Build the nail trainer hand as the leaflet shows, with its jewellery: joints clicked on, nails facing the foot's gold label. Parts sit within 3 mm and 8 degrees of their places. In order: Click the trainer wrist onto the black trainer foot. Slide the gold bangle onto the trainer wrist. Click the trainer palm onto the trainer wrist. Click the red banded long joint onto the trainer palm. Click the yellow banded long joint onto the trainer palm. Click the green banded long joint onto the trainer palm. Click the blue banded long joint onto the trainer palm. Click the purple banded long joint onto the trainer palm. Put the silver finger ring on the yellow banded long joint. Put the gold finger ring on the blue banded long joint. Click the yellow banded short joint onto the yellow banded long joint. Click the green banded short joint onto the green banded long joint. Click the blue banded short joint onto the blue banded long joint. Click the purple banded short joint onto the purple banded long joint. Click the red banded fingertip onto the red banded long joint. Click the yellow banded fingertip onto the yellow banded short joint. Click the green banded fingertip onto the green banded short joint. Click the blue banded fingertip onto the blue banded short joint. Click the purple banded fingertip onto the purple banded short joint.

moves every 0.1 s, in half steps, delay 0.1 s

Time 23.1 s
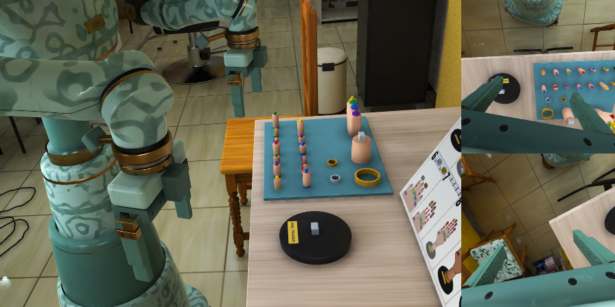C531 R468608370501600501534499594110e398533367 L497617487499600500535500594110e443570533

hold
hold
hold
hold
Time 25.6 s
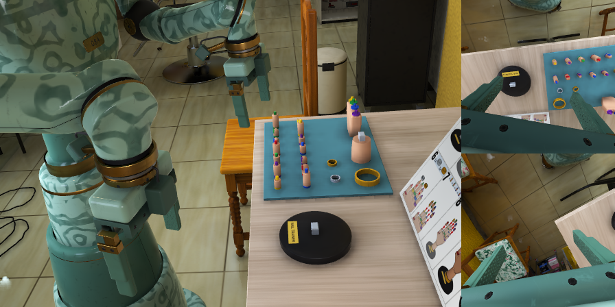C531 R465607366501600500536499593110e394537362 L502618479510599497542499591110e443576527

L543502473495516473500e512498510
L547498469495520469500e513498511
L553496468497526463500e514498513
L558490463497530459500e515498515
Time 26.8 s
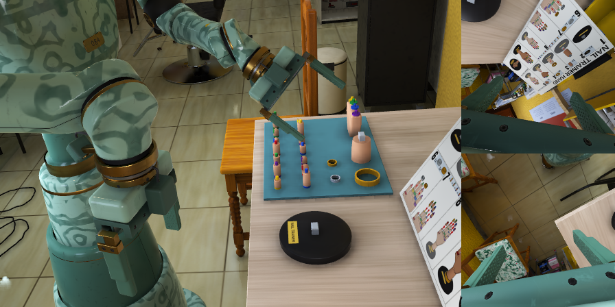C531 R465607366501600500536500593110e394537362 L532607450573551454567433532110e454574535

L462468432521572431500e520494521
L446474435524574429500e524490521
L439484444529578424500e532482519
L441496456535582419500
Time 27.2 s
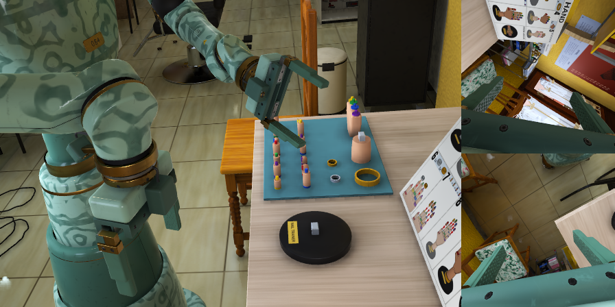C531 R465608366500600500536499593110e394537362 L523601435558525423527404490110e458572539

L447514476542586415500
L462536504551586415500
L482556539556584417500e569444516
L502572573562580425500e563444517
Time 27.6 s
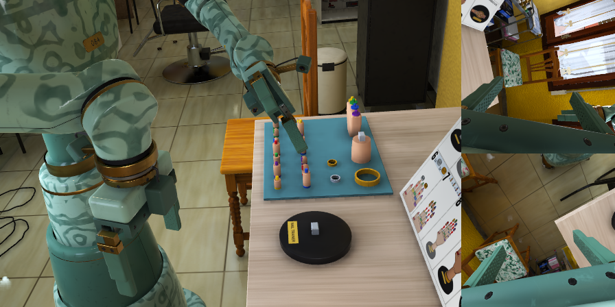C531 R465608366501600500536500593110e394537362 L513606433517530406451420465110e471564542

L523578605566572436500e558440517
L545574630568566445500e553438515
L561562649569558455500e548440514
L571546659568548465500e540444513
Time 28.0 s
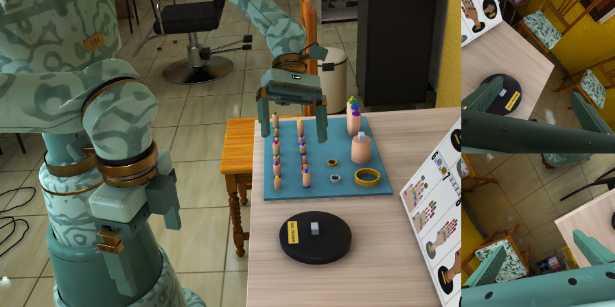C531 R465608366501600500536500593110e394537362 L520622457494570428407469478110e483552546

L575526662564540471500e533448512
L573508658561534478500e528452510
L569494647554526483500e523456510
L560486629547518487500e520464508
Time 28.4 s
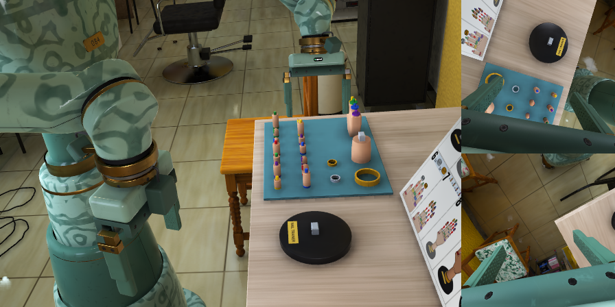C531 R465607366501600500536500593110e394537362 L535627492495595468400494498110e490541550

L551480611540512491500e514470506
L539480588533508494500e511476503
L528482567525506496500e508482503
L517486541514504497500
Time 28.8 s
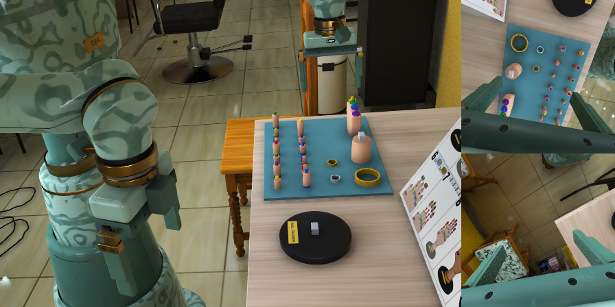C531 R465608366500600500536500593110e394537362 L545623514499600495400500507110e493534552

L507492519508500498500
hold
hold
L500500500
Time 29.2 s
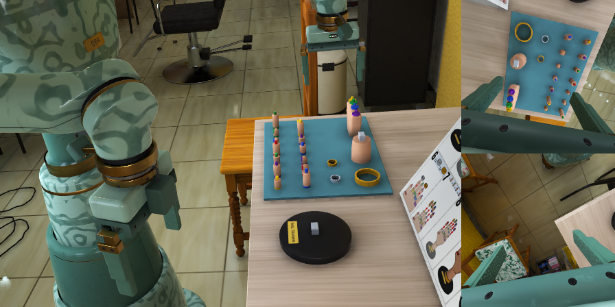C531 R465607366500600500536500593110e394537362 L547622518500600500400500507110e494533552

hold
hold
L498498501
R500498500
Re498504496 L500498500e501504506
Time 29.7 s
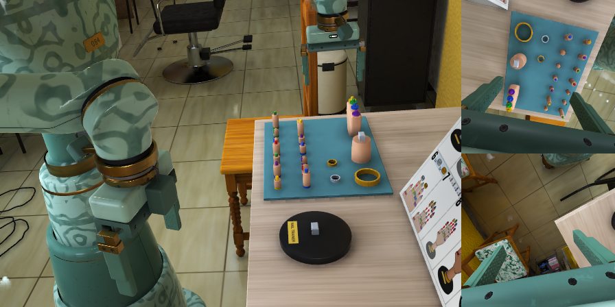C531 R465608366500600500536500593110e394537362 L547622518500600500400500507110e494533552

Le503506510
R498498501e497508495 Le504506512
Re497508495 Le504506512
Re497510495 L498498501e504506512
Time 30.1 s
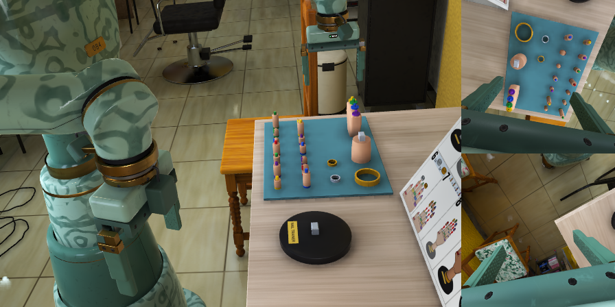C531 R465607366501600500536500593110e394538361 L547622518500600500400500507110e494534554

Re499512494 Le505508513
R500498500e499514494 Le506510515
Re499516494 Le506512515
R500498500e498518492 L500496500e506512515
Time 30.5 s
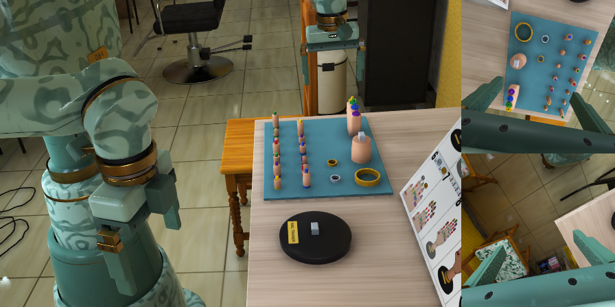C531 R465607366501600500536500593110e393541360 L547622518500600500400500507110e495536557

Re498518492 Le506514517
Re500520491 Le506514515
Re500522491 Le506516515
R500498500e500522491 Le506518515
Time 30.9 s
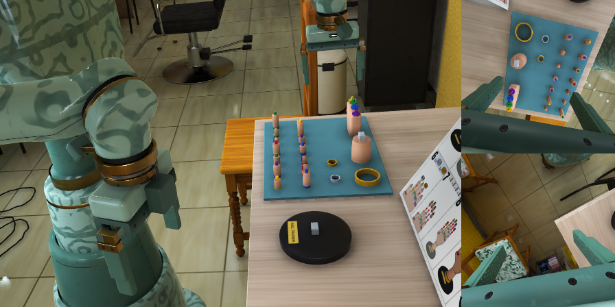C531 R465607366501600500536500593110e393545358 L547622518500600500400500507110e496539561

Re500522491 Le506518515
Re500522491 Le506518515
Re501524493 Le506518515
Re501524493 L499498503e505518513
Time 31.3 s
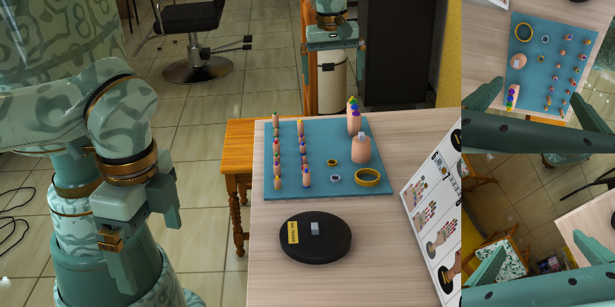C531 R465607366501600500536500593110e393550356 L547622518500600500400500507110e498543564

Re503522492 Le505518513
Re503522492 Le505520513
Re503524492 Le506520511
Re503524494 Le506520511
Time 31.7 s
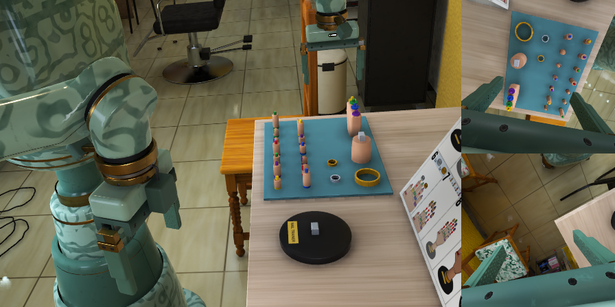C531 R465607366501600500535500594110e393555355 L547621518500600500400500507110e499547568

Re503522494 Le506520511
Re505522493 Le506520511
Re505524493 Le506522511
Re505526493 Le506522511
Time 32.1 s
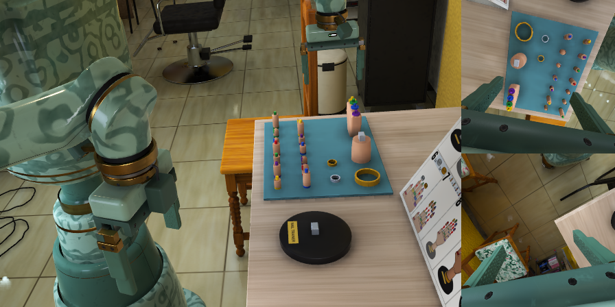C531 R465607366501600500536500593110e394560353 L547621518500600500400500507110e500551570

Re505526493 Le505522509
Re506524495 Le505522509
R500500500e506520495 L498500501e504522507
Re506518495 Le504520507
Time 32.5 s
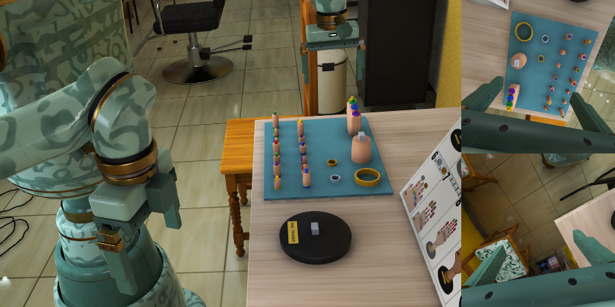C531 R465607366501600500535500593110e395566351 L547621518500600500400500507110e501556572

Re506520495 Le505518506
Re508522494 Le505520506
Re508524494 Le505524506
Re508522494 Le505524506
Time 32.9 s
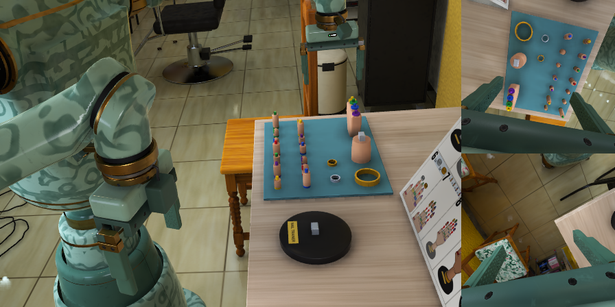C531 R465607366501600500535500594110e396570350 L547622518500600500400500507110e502561574

R500500500e508518494 Le505520504
Re507516496 L498500501e505516504
Re505514497 L498500501e504514503
Re504512498 Le503512501
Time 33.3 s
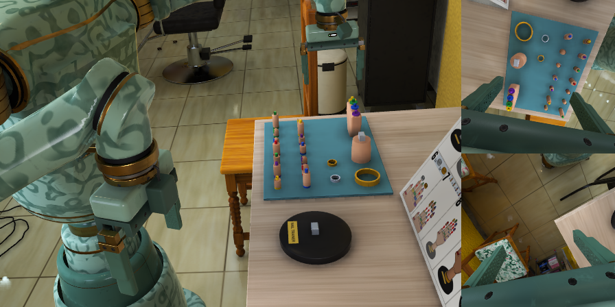C531 R465607366501600500535500594110e398574349 L547622518500600500400500507110e503565575

R498502501e504510498 Le503510501
Re504508498 Le503508501
Re504506498 Le503508501
R500500500
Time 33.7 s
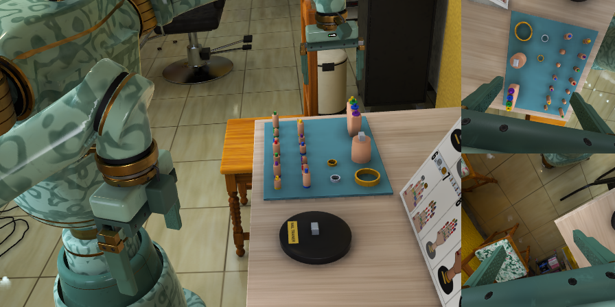C531 R465607366501600500535500594110e398576348 L547622518500600500400500507110e504568575

L498502501
hold
hold
L501502502
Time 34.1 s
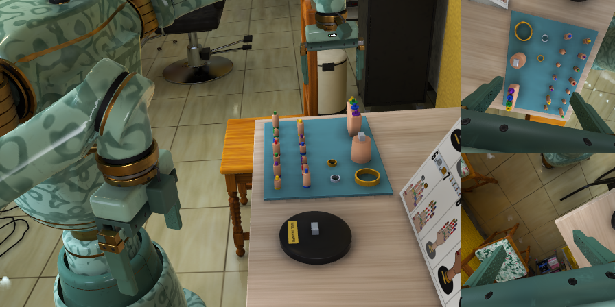C531 R465607366500600500535500594110e399577348 L547622518500600500400500507110e504568575

L507508501
L513518500
L521542498
L530564498500500500460
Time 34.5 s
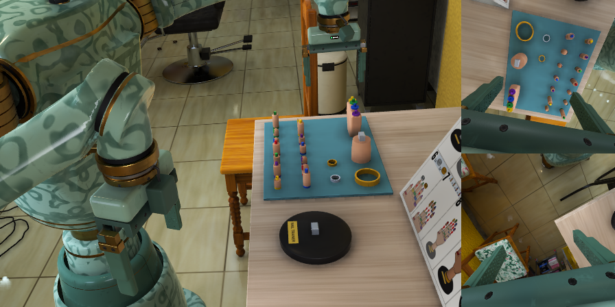C531 R465607366500600500535500594110e399577348 L549624518500600500400500507110e504569574

L533578499500500500460
L536584500499500498470
L535586498
L533582499499498498500
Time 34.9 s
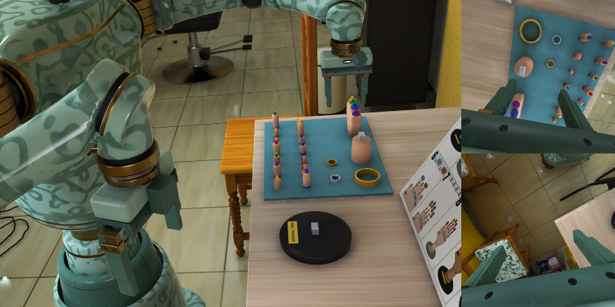C531 R465607366500600500535500594110e399577348 L556640517499600500400499507069e507577569

L531568500
L526550498
L515526499
L504508500
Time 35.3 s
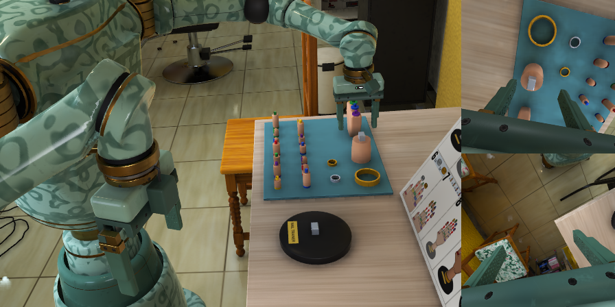C531 R465607366500600500535500594110e399577348 L562655517499600500400499506069e509584563

hold
hold
hold
hold
hold
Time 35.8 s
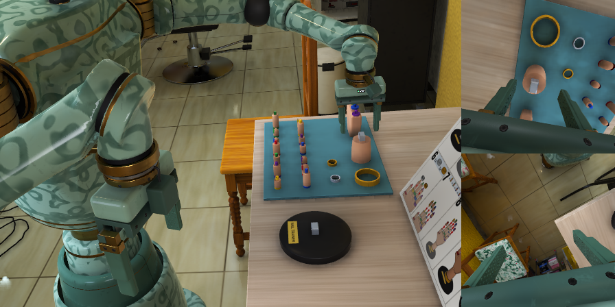C531 R465607366500600500535500594110e399577348 L563656517500600500400500506069e509585562

L500498500
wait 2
L505518504
L511538508500498500500
L508554507
L501560502
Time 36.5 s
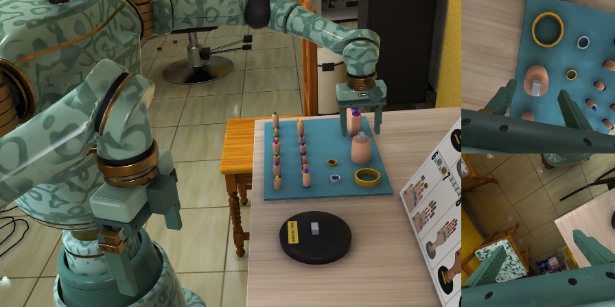C531 R465607366500600500535500594110e399577348 L564660518500600500400500506069e509587560

L498554501
L500544500
L500528500
L500512500
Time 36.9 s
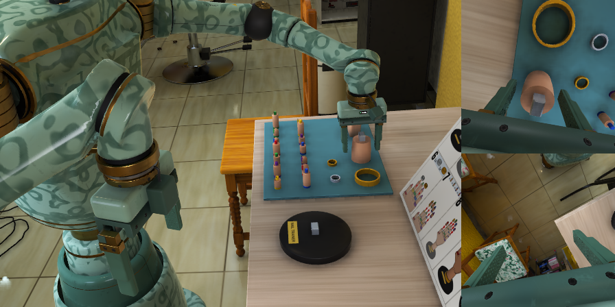C531 R465607366500600500535500594110e399577348 L565672518500600500400500506069e509594557

hold
L498500501
L498500501500500500460
L498498501500500500460
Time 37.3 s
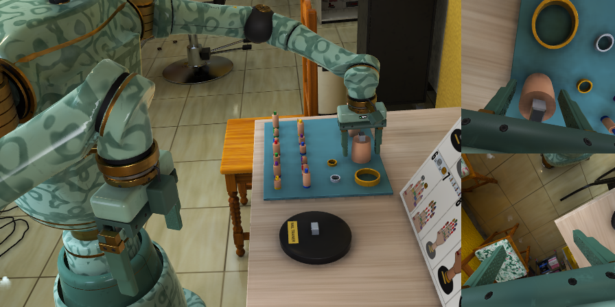C531 R465607366500600500535500594110e399577348 L565674518500600500400500506069e509594557

L500498500500500500460
L500498500500500500490
L498496501500500500490
L497480499500500500490
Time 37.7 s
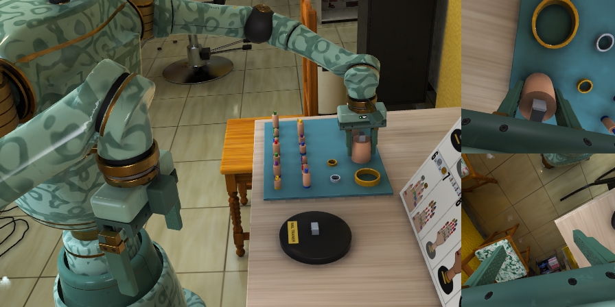C531 R465607366500600500535500594110e399577348 L565674518500600500400500506047e509594556

L495464494
L481458472
L465460446
L454468425
